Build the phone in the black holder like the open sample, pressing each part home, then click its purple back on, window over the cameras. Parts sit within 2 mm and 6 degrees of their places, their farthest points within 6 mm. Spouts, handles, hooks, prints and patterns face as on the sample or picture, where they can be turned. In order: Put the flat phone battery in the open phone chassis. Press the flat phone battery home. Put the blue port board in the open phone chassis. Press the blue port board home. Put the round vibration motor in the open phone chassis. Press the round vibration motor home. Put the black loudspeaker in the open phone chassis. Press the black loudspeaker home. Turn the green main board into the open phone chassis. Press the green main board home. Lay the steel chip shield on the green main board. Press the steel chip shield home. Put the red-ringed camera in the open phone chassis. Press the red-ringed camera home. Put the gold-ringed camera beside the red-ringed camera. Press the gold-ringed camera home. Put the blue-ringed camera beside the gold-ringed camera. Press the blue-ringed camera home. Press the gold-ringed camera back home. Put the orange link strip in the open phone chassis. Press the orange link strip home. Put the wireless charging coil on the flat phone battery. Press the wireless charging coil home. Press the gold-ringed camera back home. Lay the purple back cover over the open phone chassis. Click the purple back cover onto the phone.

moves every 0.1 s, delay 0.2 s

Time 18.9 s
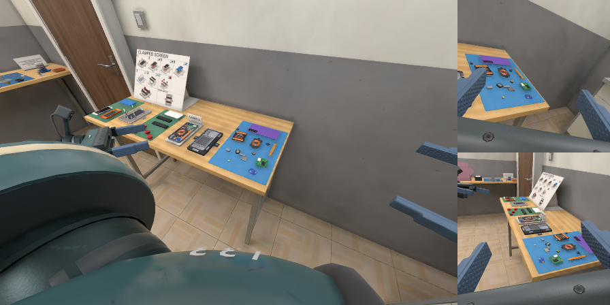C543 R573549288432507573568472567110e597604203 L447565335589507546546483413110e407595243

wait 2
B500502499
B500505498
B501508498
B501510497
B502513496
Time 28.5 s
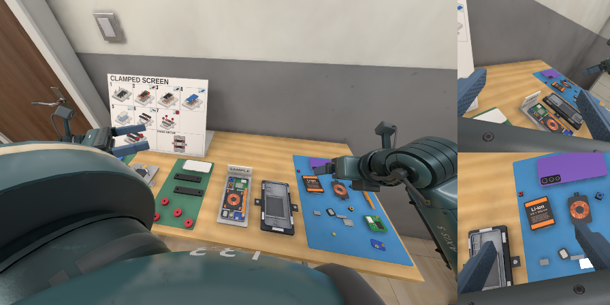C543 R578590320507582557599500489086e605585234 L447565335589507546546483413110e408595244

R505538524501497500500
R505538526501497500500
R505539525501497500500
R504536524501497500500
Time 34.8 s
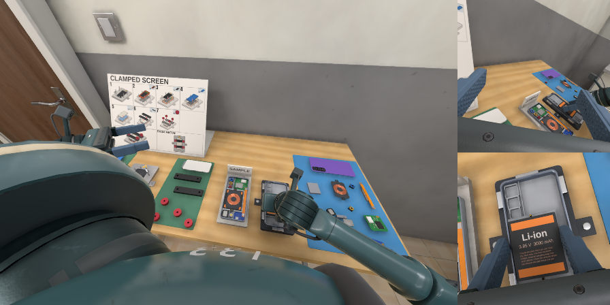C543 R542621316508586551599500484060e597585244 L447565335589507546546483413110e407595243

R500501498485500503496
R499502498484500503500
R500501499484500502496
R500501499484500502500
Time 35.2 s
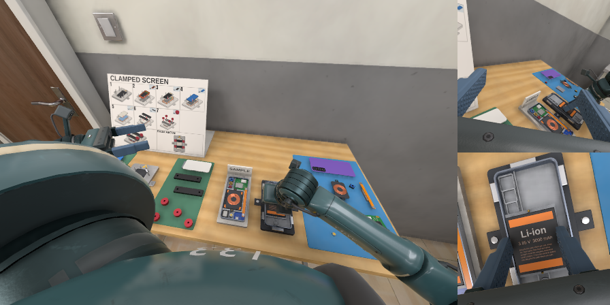C543 R542622315505595530599501484054e594582249 L447565335589507546546483413110e407595244

R500501498485500503496
R500502497485500503500
R500502498486500503496
R500503499491500501500
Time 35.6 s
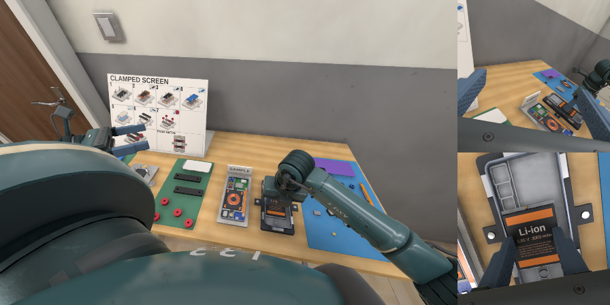C543 R542622314501600508599501484046e590580255 L447565335589507546546483413110e407595244

R500505499496500500496
R500509498499500500500
R500514498500500500496
R500519497
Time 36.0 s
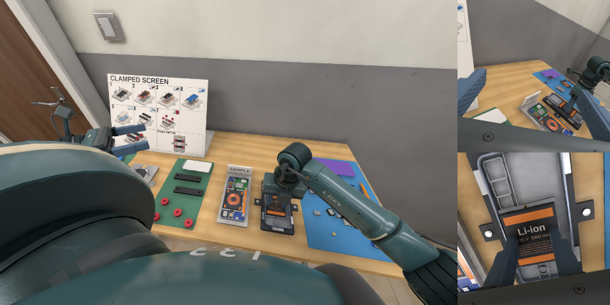C543 R542623314499600500599501484038e588579257 L447565335589507546546483413110e408595244

R500519497500500500496
R501521497
R500521497499500500495
hold
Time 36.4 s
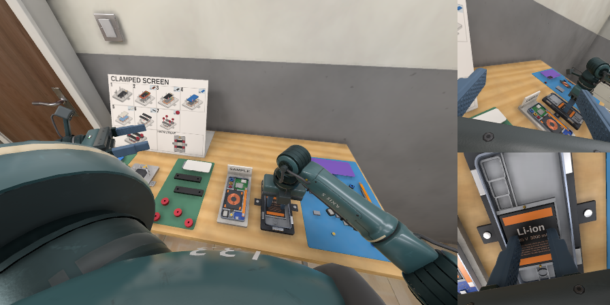C543 R542625315500600501599500484033e588580257 L447565335589507546546484413110e408595244

hold
R500510499
R500500500
R500496501
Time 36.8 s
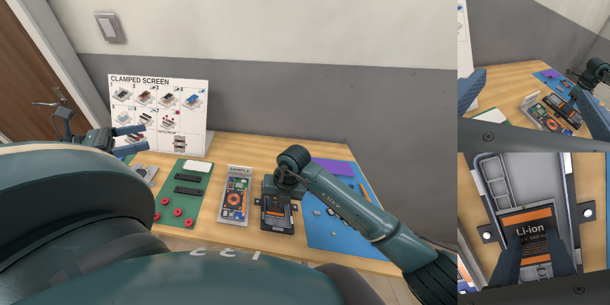C543 R542624314500600500599500484029e588579257 L447565335589507546546483413110e408595244

R501492500501500500494
R503489499
R509488497502501500500
R520490492504503500500
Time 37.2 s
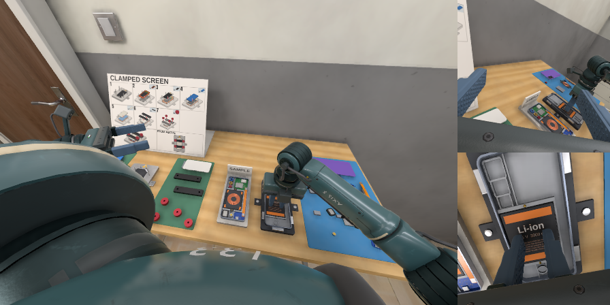C543 R542621314500600500599500484022e589578257 L447565335589507546546483413110e407595244

R532494487506504499500
R541497484508504498500
R545499483509504498500
R546500481508504498500
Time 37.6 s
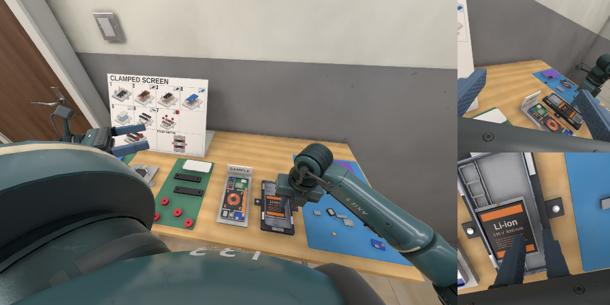C543 R554618309501600508598500479022e600578248 L447565335589507546546483413110e407595244

R546500481508505498500
R546499481508505498500
R546500481508504497500
R546501481508504497500
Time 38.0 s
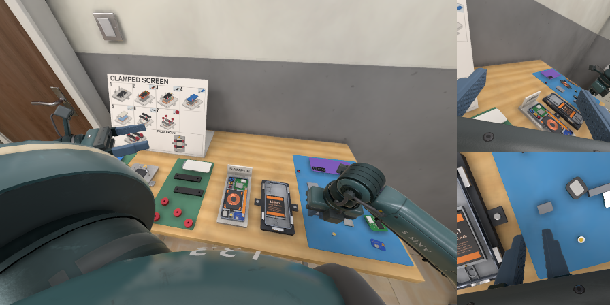C543 R573618301505598520596501473022e613578230 L447565335589507546546483413110e407595244

R546501481508505497500
R546504481508505497500
R545507482508504497500
R542509483508504497500
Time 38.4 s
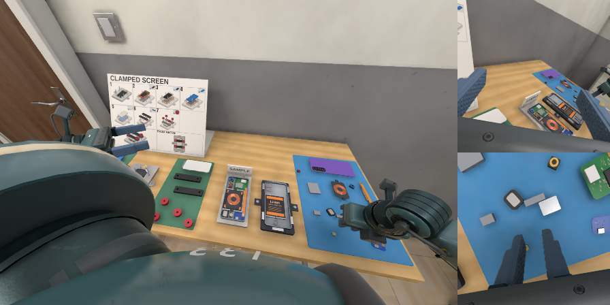C543 R592619293511594531594500467022e622575210 L447565335589507546546483413110e407595244

R538508485507504497500
R526506489504503498500
R514503494502501499500
R505502498
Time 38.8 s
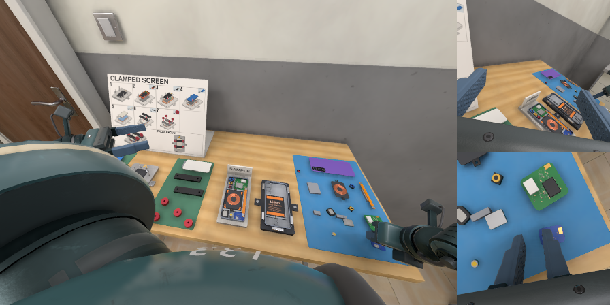C543 R608622287516591539592500462022e624571195 L447565335589507546546483413110e407595244

hold
R500500500
hold
R500500500500500500497
R500504500
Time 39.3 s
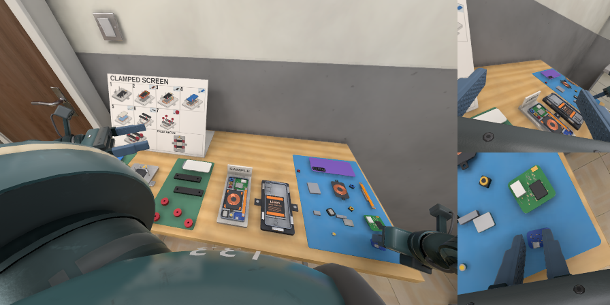C543 R609622286516590540592501462022e624570193 L447565335589507546546483413110e407595244

R499508500500500500497
R499510500
R500508500
R500506500
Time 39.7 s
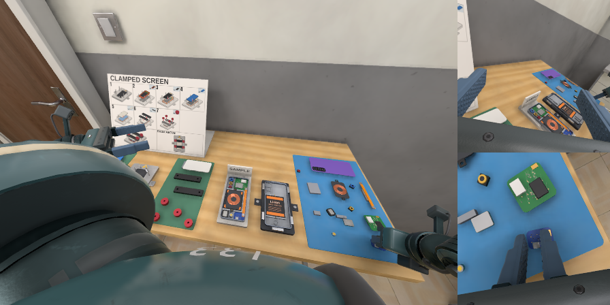C543 R609625286516590540592501462017e624571193 L447565335589507546546483413110e407595243

R499504500
R500503500
R500501500
hold
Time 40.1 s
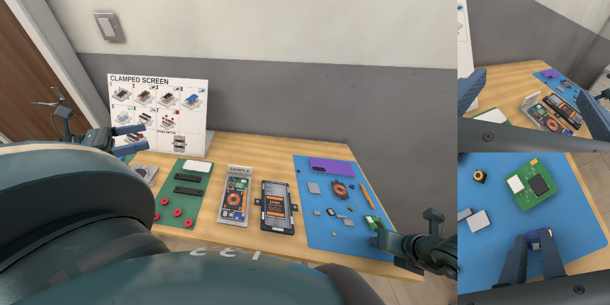C543 R609627286516590540592501462017e623572193 L447565335589507546546483413110e407595243

R500500500500500500497
hold
R500500500500500499497
hold
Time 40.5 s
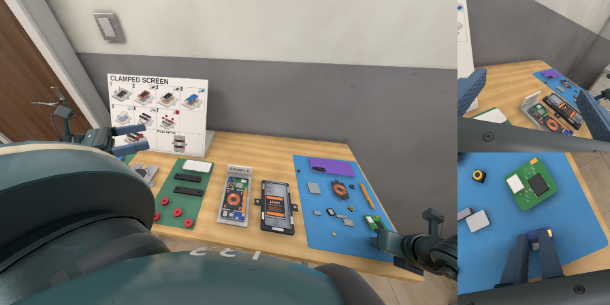C543 R609627286516590540592501462014e623572193 L447565335589507546546483413110e407595244

R500500500500500500497
R500500500
hold
hold
